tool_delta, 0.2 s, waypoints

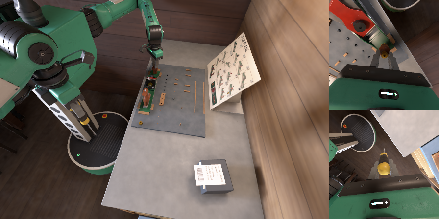R -247 381 269, 0 100 1, 78 1 -62, 28. L -35 628 815, 0 100 0, -53 0 85, 25. Base. Camera 716, 3 81 59, 100 -4 0

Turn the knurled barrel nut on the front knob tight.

R500500500500500500472 L500500500500500496500 B500500500
